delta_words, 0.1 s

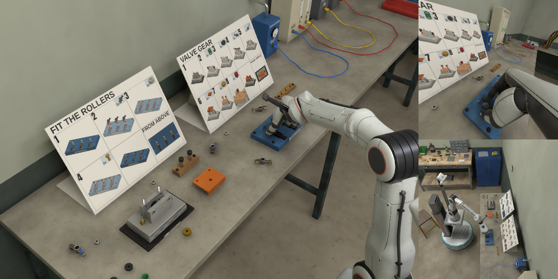R 224 1053 1244, -36 92 18, 37 -4 93, 9, tips 22 45 176, 22 88 178, 9 62 97, -14 59 86, -31 57 78. Base. Camera 1099, 0 67 75, 100 0 0

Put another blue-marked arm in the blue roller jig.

R up 11 open 5t500496500i499503500m500498505r500498505l501498504 B500500500
